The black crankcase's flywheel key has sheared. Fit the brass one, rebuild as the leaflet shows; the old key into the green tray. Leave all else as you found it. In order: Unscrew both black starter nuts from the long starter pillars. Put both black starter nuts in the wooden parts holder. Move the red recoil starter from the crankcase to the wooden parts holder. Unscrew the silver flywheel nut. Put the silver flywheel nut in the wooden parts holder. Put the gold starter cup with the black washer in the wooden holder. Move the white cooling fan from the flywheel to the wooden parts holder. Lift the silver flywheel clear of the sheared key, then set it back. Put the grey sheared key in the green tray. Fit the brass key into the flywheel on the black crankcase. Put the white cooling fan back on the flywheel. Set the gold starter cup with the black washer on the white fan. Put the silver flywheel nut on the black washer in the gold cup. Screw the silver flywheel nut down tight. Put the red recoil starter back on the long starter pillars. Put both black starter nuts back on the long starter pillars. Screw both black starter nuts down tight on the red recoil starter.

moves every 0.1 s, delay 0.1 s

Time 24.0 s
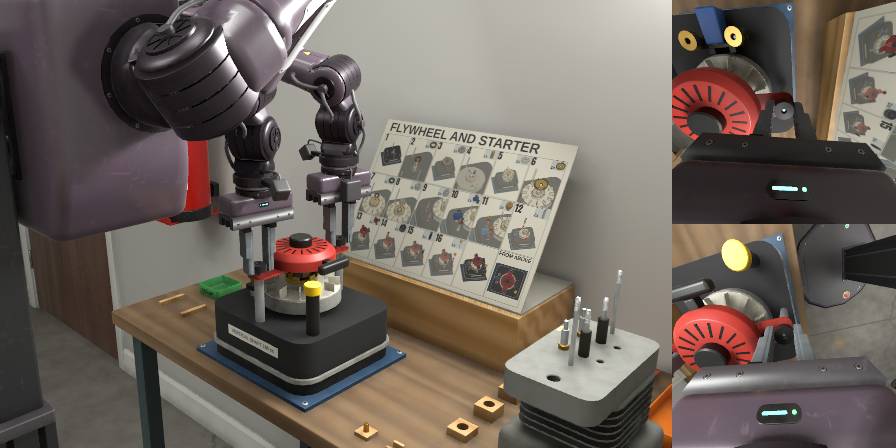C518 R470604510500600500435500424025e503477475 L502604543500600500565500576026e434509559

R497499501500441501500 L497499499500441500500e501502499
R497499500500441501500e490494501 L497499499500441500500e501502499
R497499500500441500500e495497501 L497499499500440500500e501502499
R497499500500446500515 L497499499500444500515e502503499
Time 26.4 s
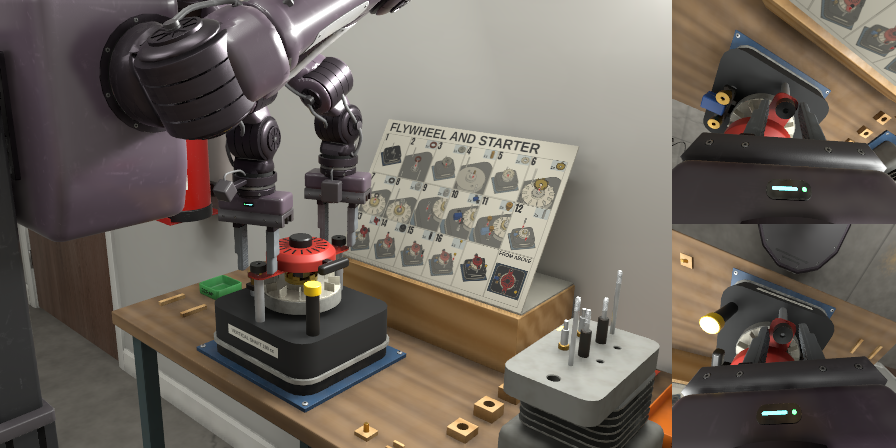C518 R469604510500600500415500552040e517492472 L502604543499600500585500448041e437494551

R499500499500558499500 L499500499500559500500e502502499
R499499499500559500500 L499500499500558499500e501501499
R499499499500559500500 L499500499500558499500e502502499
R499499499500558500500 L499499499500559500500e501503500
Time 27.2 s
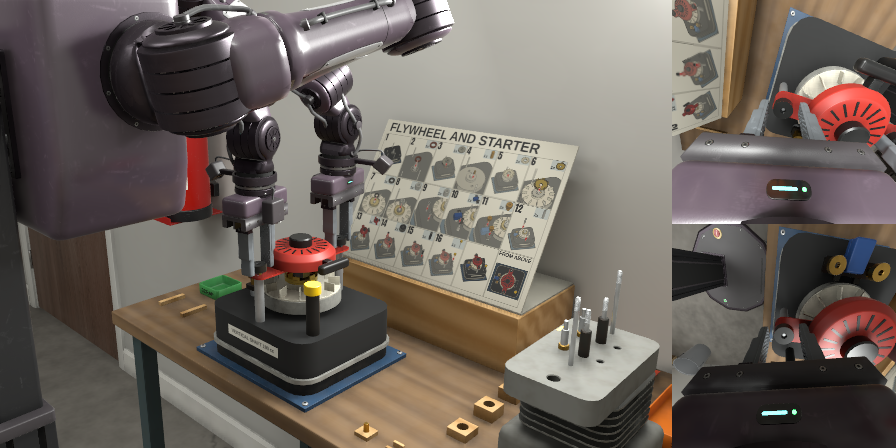C518 R469604510500600500570500571040e523505471 L502604543500600500430500428041e437493551

R499500499500558500500e499500501 L499499499500559500500e502500498
R499500499500555500473 L498499499500554500473
R499499499500534500500 L499499499500533500500
L499499499500512500500
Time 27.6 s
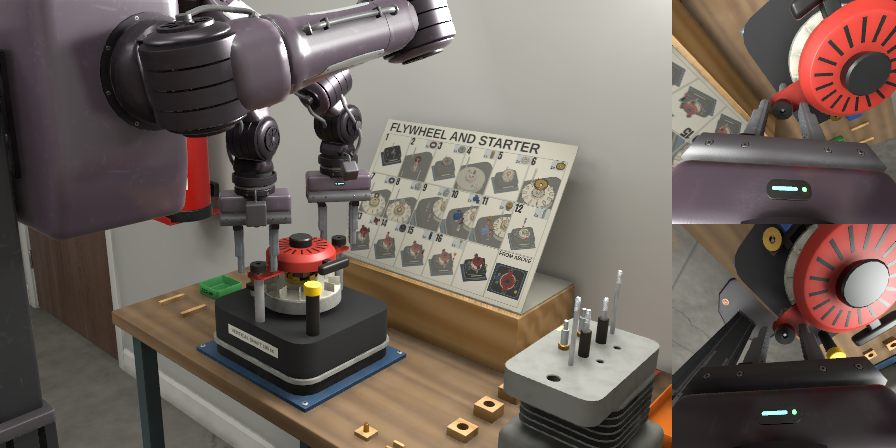C518 R469604510500600500600500498040e524507470 L502604543500600500400500502041e438491549

hold
R499500500500500500500 L497500500
hold
hold
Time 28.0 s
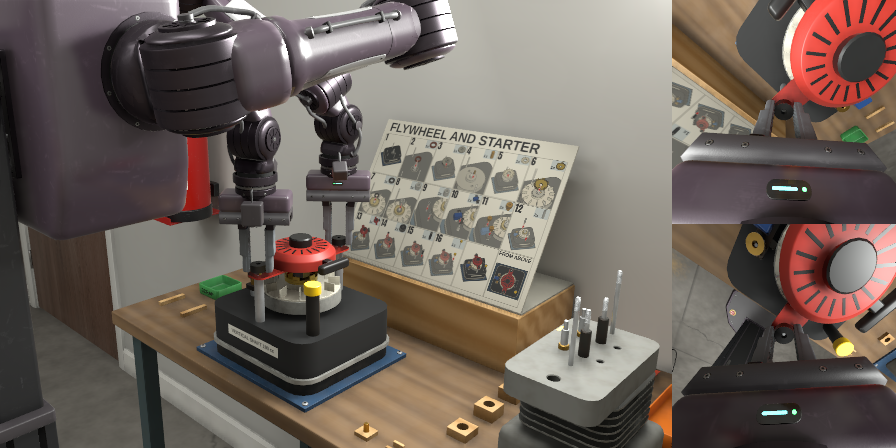C518 R469604510500600500600500494025e524507470 L502604543500600500400500507025e438491549

hold
R498500500500475500500e497491502 L498500500500475500500e498517510
R498500500500450500500 L497500500500450500500
R498500500500442500500 L497500500500441500500
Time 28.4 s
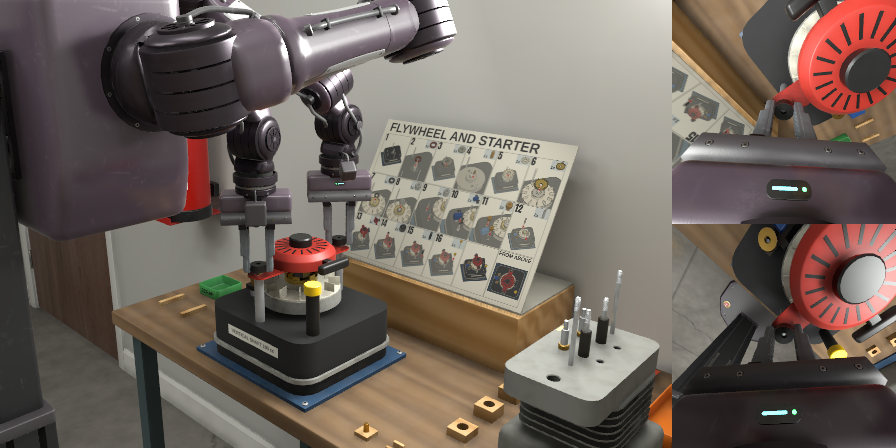C518 R469604510500600500595500530025e523503471 L502604543500600500404500471025e437496553

R498499500500442500500e493486503 L497500500500440500500
R498499500500442500500 L497500500500441500500
R498499500500441500500 L497500500500441500500
R498499500500441500500e492485502 L496500499500440500500
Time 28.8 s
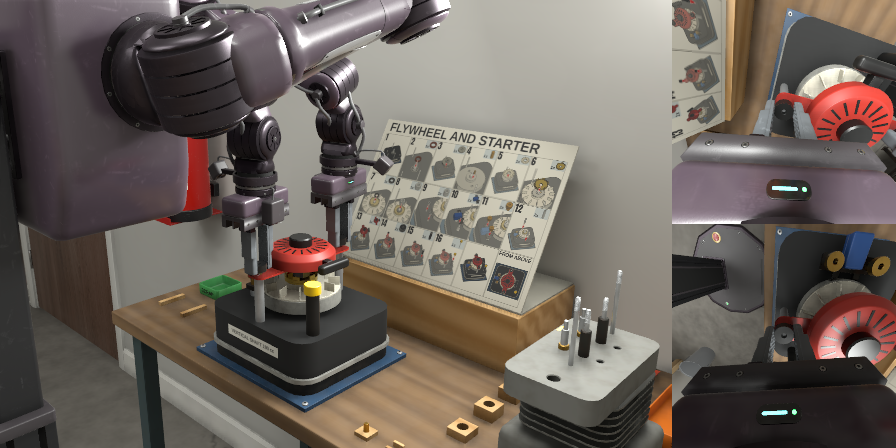C518 R469604510500600500536500593025e520497472 L502604543500600500463500407025e435503557

R498499500500441500500 L496500499500440500500e498513505
R498499500500441500500 L496500499500441500500
R498499500500442500500 L496500499500441500500
R498499500500442500500e489485503 L496500499500441500500e500506501
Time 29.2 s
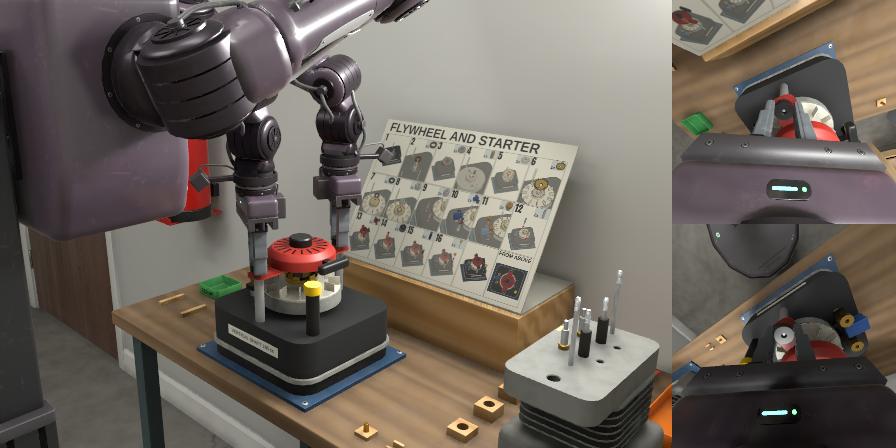C518 R469604510500600500450500586025e516491473 L502604543500600500550500413025e434509559

R498499500500441500500 L496500498500440500500e500501500
R498499500500441500500 L496500498500440500500e501501499
R498499500500442500500 L496500498499441500500e501500499
R498499500501442500500 L497500498499441500500e501504500
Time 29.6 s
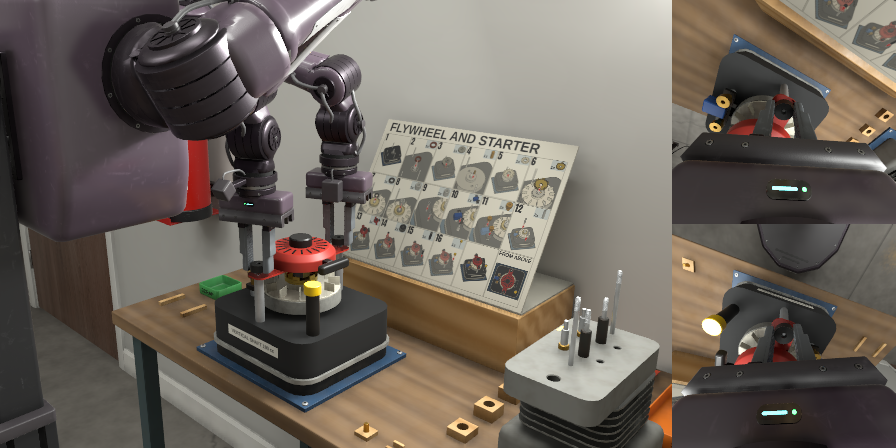C518 R469604510500600500401500515025e510483474 L502604543500600500599500485025e434508559

R498499500500441500500 L497500498500440500500e501504500
R498499500500441500500 L497500498500441500500e501501499
R497499500500441500500 L497500498500441500500e500502500
R497499500500441501500 L497500498500441499500e500501500
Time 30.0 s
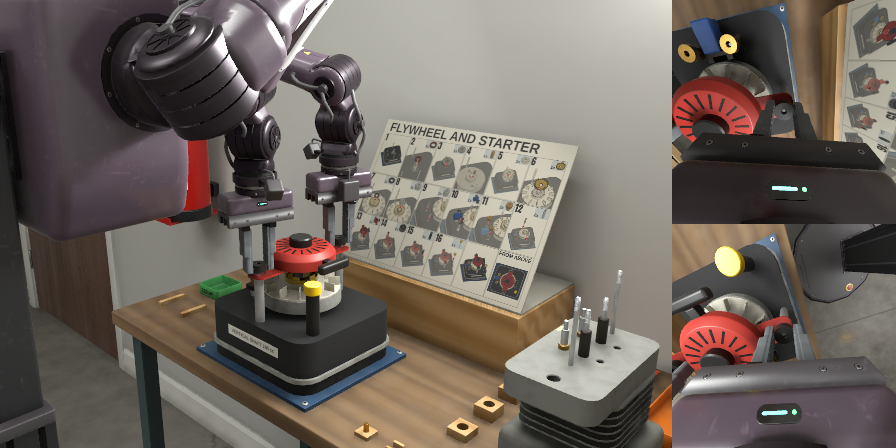C518 R469604510500600500427500431025e503477474 L502604543500600500573500568025e434509559

R497499500500442501500 L498500498500441499500e501503500
R497499500500442500500 L498500498500440500500e502503499
R497499500500441500500e494497501 L498500499500440500500e502499498
R497499500500441500500e501502500 L498500499500441500500
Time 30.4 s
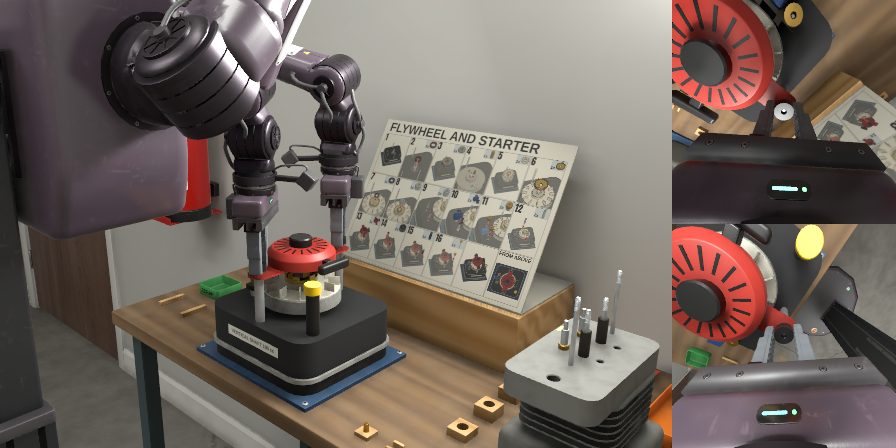C518 R470604510500600500508500400025e498473475 L502604543500600500492500600025e434509559

R497499500500445501515e501502501 L498500499500445500515
R497499500500466500500 L498500499500465500500
R497499500500489500500
hold
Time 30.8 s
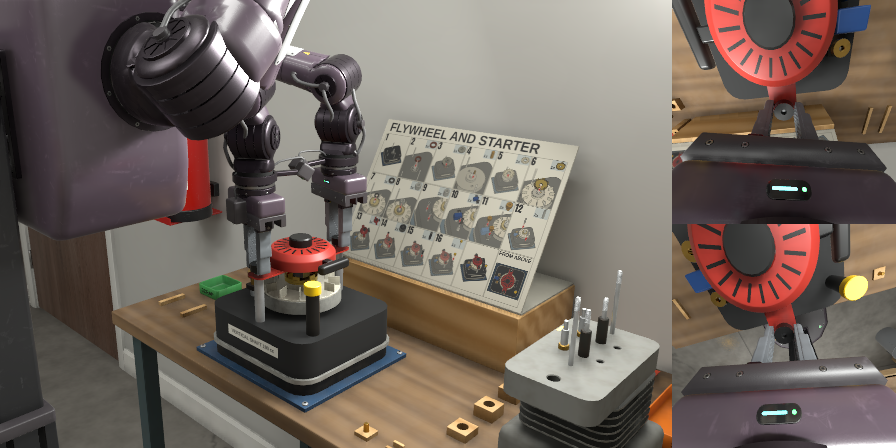C518 R469604510500600500557500418040e497472475 L502604543500600500443500582041e434512560

L499499500
hold
R501500499500504500500 L500499499500504500500
R500500499500525500500 L500499499500525500500e502493497
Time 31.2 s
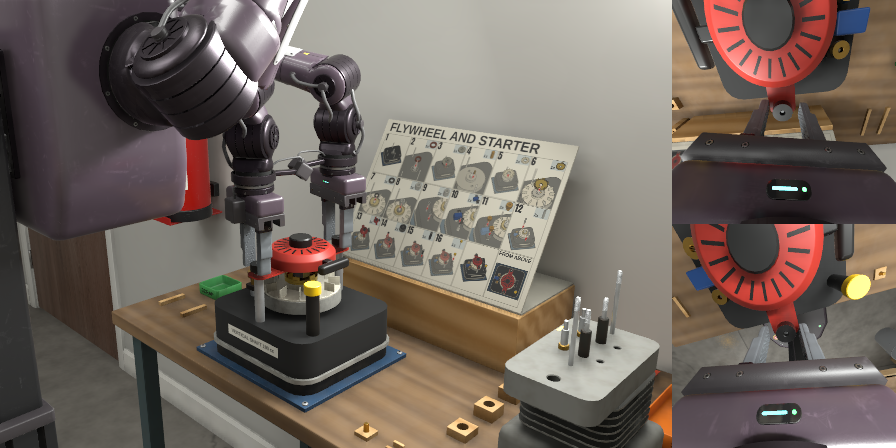C518 R469604510500600500555500417040e497472475 L502604543500600500445500584040e434512560

R499500499500547500500 L499499499500547500500
R499499499500556500500 L499499499500556499500e504486494
R500499499500558500500 L500499499500558499500
R499500499500559500500 L499499499500559500500
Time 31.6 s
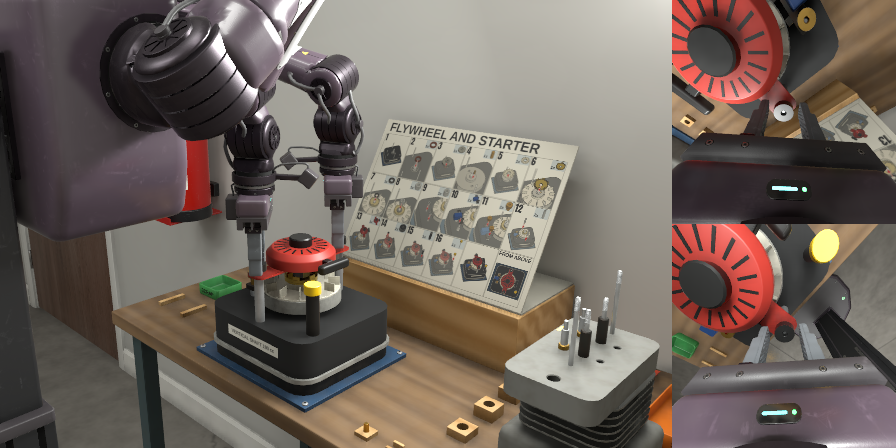C518 R469604510500600500479500402040e505478474 L502604543500600500521500598040e434506558

R499500499500559500500 L499500499500559500500e506485490
R499500499500558500500 L499499499500558500500
R499500499500558499500e512515500 L499499499500558500500
R499499499500559499500 L499499499500559500500
